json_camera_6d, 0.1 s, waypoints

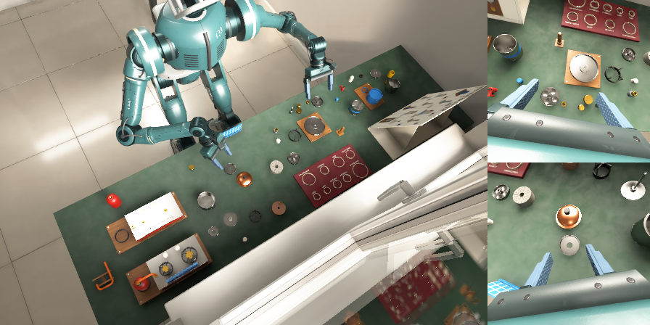R -81 -11 1345, 42 59 69, -47 79 -39, 64. L 343 -323 1456, 17 80 57, -89 38 -26, 110. Base. Camera 1299, 9 -39 -92
{"right": {"position": [-0.081, -0.011, 1.345], "rotation": [0.774, 0.163, -0.612, -0.473, 0.792, -0.386], "gripper": 0.064}, "left": {"position": [0.343, -0.323, 1.456], "rotation": [0.421, 0.466, -0.778, -0.890, 0.376, -0.257], "gripper": 0.110}, "base": [0.000, 0.000, 0.000]}

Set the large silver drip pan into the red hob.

{"right": {"position": [-0.078, -0.002, 1.353], "rotation": [0.773, 0.163, -0.612, -0.473, 0.792, -0.386], "gripper": 0.064}, "left": {"position": [0.344, -0.323, 1.457], "rotation": [0.419, 0.467, -0.779, -0.891, 0.374, -0.255], "gripper": 0.110}, "base": [0.000, 0.000, 0.000]}
